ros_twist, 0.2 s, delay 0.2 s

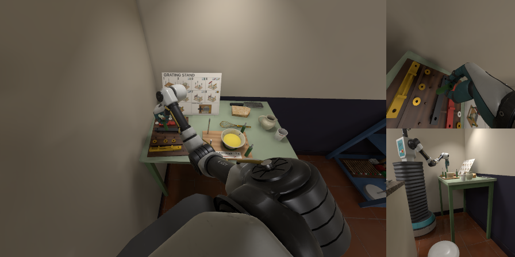R 577 -217 1013, 1 -6 -100, 74 67 -4, 10, tips 14 33 125, 24 57 126, 6 58 125, -10 42 56, -22 41 51. Base. Head -36 49. Camera 56 -49 1548, 53 -38 -75, -59 -81 0

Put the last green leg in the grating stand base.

twist: {linear: {x: -0.108, y: -0.188, z: 0.090}, angular: {x: -0.05, y: 0.02, z: 0.27}}
gripper: {position: 0.000}
thumb: {thumb_x: 0.000, thumb_y: 0.000, thumb_z: 0.000}
index: {index_x: 0.000, index_y: 0.000, index_z: 0.000}
middle: {middle_x: 0.000, middle_y: 0.000, middle_z: 0.000}
ring: {ring_x: 0.000, ring_y: 0.000, ring_z: 0.000}
little: {little_x: 0.000, little_y: 0.000, little_z: 0.000}
cmd_vel: {linear: {x: 0.000, y: 0.000}, angular: {z: 0.00}}
head: {pan: 0.00, tilt: 0.00}
